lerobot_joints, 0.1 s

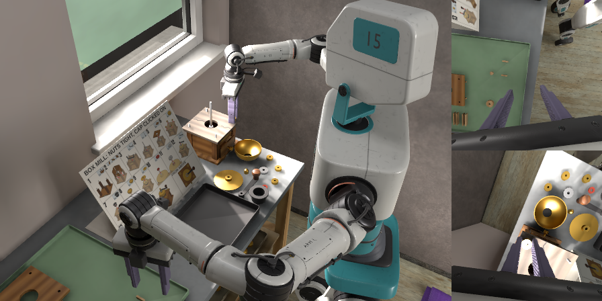R joints 85 68 -86 93 -92 89 -154, 465 -414 129, 1 0 -100, 4 100 0, 23. L joints 124 62 -121 91 -75 90 -67, 469 400 227, 0 0 -100, -100 3 0, 64. Torso joints 377. Base. Camera 137 1009 1215, 18 -74 -65, -97 -24 0
{"right_j1.pos": 84.9, "right_j2.pos": 68.2, "right_j3.pos": -86.1, "right_j4.pos": 92.7, "right_j5.pos": -91.7, "right_j6.pos": 88.9, "right_j7.pos": -153.5, "right_grip.pos": 18, "left_j1.pos": 123.9, "left_j2.pos": 61.9, "left_j3.pos": -121.0, "left_j4.pos": 90.6, "left_j5.pos": -74.7, "left_j6.pos": 89.6, "left_j7.pos": -67.1, "left_grip.pos": 50, "t1.pos": 377.1, "forward.pos": 0.0, "left.pos": 0.0, "turn_left.pos": 0.0}

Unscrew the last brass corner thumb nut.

{"right_j1.pos": 84.5, "right_j2.pos": 68.0, "right_j3.pos": -86.4, "right_j4.pos": 92.5, "right_j5.pos": -92.2, "right_j6.pos": 88.5, "right_j7.pos": -154.0, "right_grip.pos": 0, "left_j1.pos": 123.8, "left_j2.pos": 61.6, "left_j3.pos": -121.0, "left_j4.pos": 90.4, "left_j5.pos": -74.6, "left_j6.pos": 89.7, "left_j7.pos": -67.1, "left_grip.pos": 50, "t1.pos": 376.8, "forward.pos": -0.1, "left.pos": 0.0, "turn_left.pos": 0.0}
